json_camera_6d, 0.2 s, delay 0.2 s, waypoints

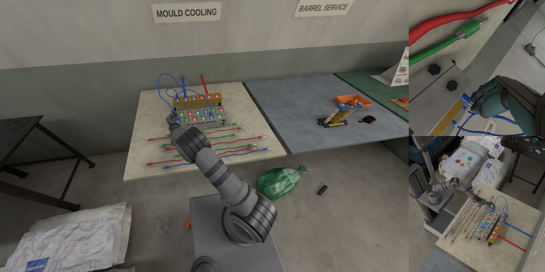R -174 -132 847, 33 -70 64, -94 -27 19, 0, tips 9 36 103, 19 43 105, 6 41 106. Base. Head -9 52. Camera 675, 0 -62 -78
{"arm": {"position": [-0.174, -0.132, 0.847], "rotation": [-0.040, 0.666, 0.745, -0.943, -0.271, 0.191], "gripper": 0.000, "thumb": [0.009, 0.036, 0.103], "index": [0.019, 0.043, 0.105], "middle": [0.006, 0.041, 0.106]}, "base": [0.000, 0.000, 0.000], "head": [-0.149, 0.899]}

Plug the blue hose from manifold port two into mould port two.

{"arm": {"position": [-0.172, -0.133, 0.844], "rotation": [-0.038, 0.685, 0.728, -0.943, -0.266, 0.201], "gripper": 0.000, "thumb": [0.018, 0.070, 0.082], "index": [0.015, 0.025, 0.095], "middle": [0.002, 0.021, 0.092]}, "base": [-0.001, 0.000, 0.000], "head": [-0.155, 0.893]}
